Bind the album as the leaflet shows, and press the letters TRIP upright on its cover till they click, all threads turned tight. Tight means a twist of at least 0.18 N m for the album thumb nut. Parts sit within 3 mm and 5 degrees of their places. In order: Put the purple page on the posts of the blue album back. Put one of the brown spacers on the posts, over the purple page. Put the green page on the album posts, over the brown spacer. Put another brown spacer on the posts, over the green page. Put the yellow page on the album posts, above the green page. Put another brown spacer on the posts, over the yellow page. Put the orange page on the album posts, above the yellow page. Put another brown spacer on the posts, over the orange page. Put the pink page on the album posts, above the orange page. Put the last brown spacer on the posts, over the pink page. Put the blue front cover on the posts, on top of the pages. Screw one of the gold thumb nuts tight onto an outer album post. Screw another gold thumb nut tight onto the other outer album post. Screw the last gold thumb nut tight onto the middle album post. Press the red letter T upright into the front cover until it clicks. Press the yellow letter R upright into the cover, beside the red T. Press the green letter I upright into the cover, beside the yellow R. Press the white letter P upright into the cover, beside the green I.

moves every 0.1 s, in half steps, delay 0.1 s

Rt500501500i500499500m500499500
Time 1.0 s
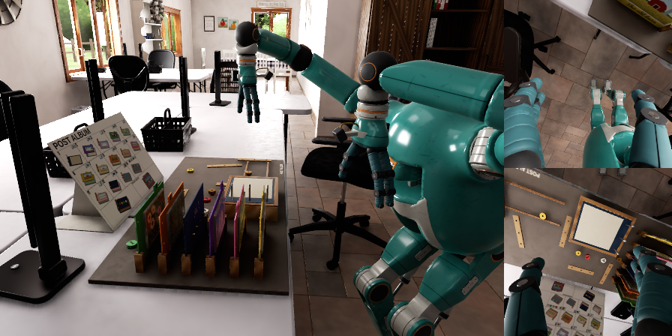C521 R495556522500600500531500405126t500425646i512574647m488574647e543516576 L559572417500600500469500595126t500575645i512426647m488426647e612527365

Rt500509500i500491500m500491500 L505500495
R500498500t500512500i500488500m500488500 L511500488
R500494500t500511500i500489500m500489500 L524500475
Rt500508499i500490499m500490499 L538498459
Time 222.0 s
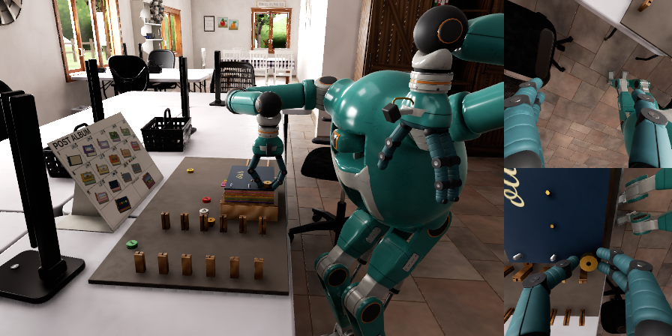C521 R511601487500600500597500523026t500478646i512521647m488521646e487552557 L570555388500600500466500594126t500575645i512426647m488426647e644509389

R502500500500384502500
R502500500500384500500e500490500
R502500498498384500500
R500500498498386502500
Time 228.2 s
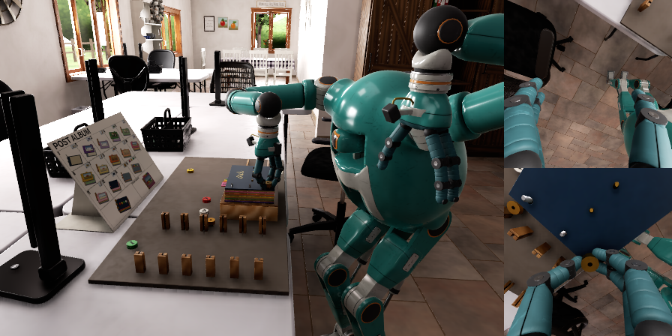C521 R511601487500600500577501564013t500485644i512514646m488516646e487552557 L570555388501600500466500594126t500575645i512426647m488426647e644509389

R502498502500548498500
R502498502500532498500
R502498500500524500500
R502498500500524500500
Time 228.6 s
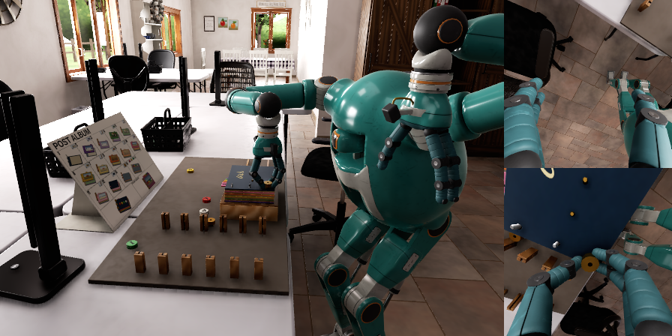C521 R511601487500600500591500540013t500485644i512514646m488516646e487552557 L570555388501600500466500594126t500575645i512426647m488426647e644509389

R502498500500522500500
R502498502500522500500
R502498500500522500500
R502498500500522500500
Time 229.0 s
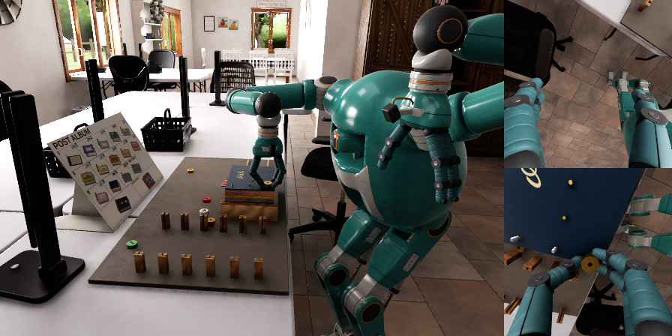C521 R511602487500600500597500525013t500485644i512514646m488516646e487552557 L570555388501600500466500594126t500575645i512426647m488426647e644509389

R502498500500524500500
R502498500500524500500
R502498500500522500500
R502498500500522500500
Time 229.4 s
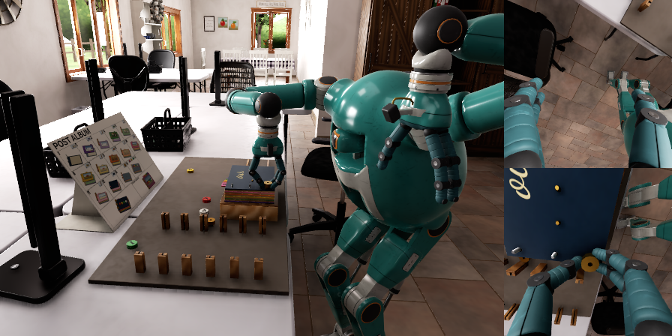C521 R511602487500600500600500509013t500485644i512514646m488516646e487552557 L570555388501600500466500594126t500575645i512426647m488426647e644509389

R502498500500524500500
R502498500500524500500
R502498500500522500500
R502498500500522500500
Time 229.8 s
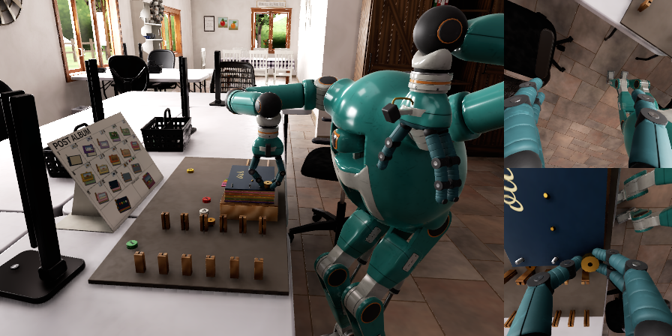C521 R511602487500600500600500493013t500485644i512514646m488516646e487552557 L570555388501600500466500594126t500575645i512426647m488426647e644509389

R500498500500524500500
R500498500500526500500
R500498500500540500500
R502498500500558500500
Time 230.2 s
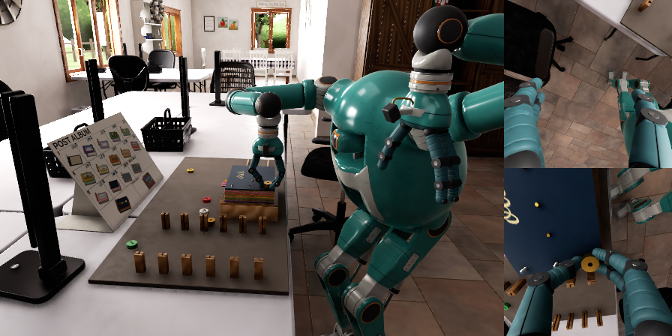C521 R511602487500600500596500472013t500485644i512514646m488516646e487553557 L570555388500600500466500594126t500575645i512426647m488426647e644509389

R502498500500566500500
R500498500500564500500
R500498500500548500500
R500498498500532500500i500479489m500471486
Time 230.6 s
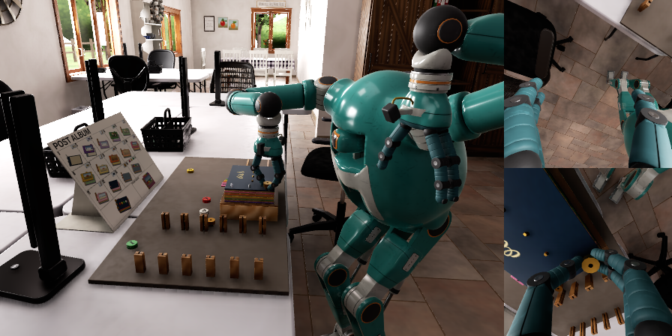C521 R512601488500600500576500435011t500486644i512509645m488518646e487553557 L570555388500600500466500594126t500575645i512426647m488426647e644509389

R497498497500526500500t500529483i500483492m500470486
R497498497500524500500
R497498497500522500500i500486493
R497498497500520502500
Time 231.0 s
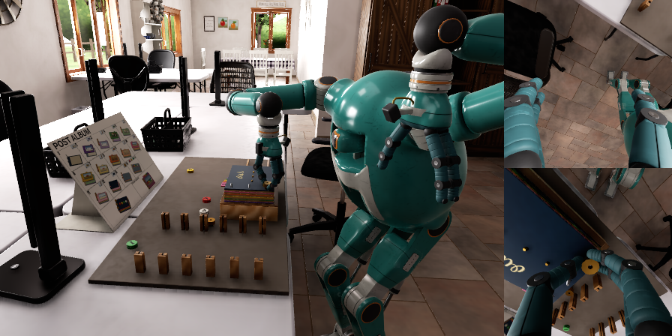C521 R512601488501600500564500423009t500486644i512506644m488519646e487554557 L570555388500600500466500594126t500575645i512426647m488426647e644509389

R497498497500514502500i500489494m500469485
hold
hold
R500500500500500500500
Rt500529483i500491496m500468484
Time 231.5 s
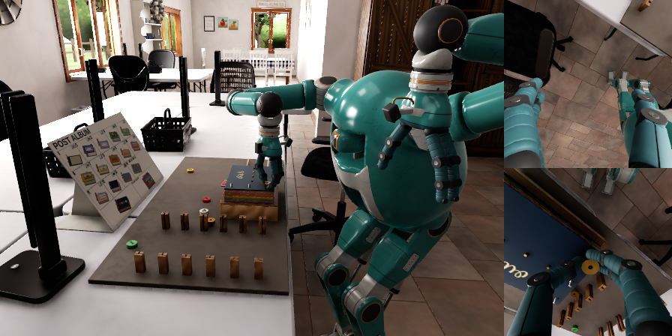C521 R512601488500600500559500419009t500486644i512505643m488519647e487554557 L570555388500600500466500594126t500575645i512426647m488426647e644509389

hold
R498500498i500494497m500467483
R500500500500500500500
hold
hold
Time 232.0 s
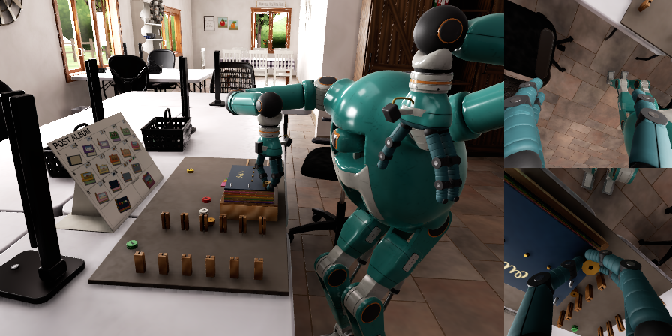C521 R512601488500600499560499420008t500487644i512504643m488520647e487554558 L570555388500600500466500594126t500575645i512426647m488426647e644509389

Ri500495498
Rt500527484m500469485
R498500498t500514494i500498499m500483494
R495498495500498500500t500499500i500500499m500499500
R495498495500480500500t500498500i500501500m500501500
R495498495500450502500t500497500i500502500m500503500
R495498495500422502500t500497500i500504500m500504500
